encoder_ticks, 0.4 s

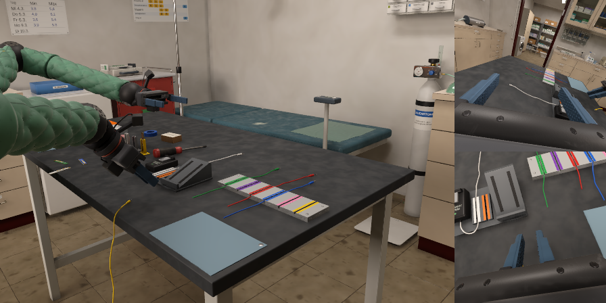R joints 107 21 -101 122 -116 57 64, 634 185 59, 45 46 -77, 75 -66 4, 23. L joints 51 119 -64 123 44 23 -124, 575 622 172, 89 -44 -7, -44 -90 5, 110. Torso joints 446. Camera 959 -648 391, -15 94 -29, 99 15 -3
3270,2289,896,3436,726,2693,2774,23,2624,3397,1324,3448,2544,2310,633,110,446

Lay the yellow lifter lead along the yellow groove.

3272,2361,897,3478,862,2589,2515,23,2624,3397,1324,3447,2544,2310,633,110,446
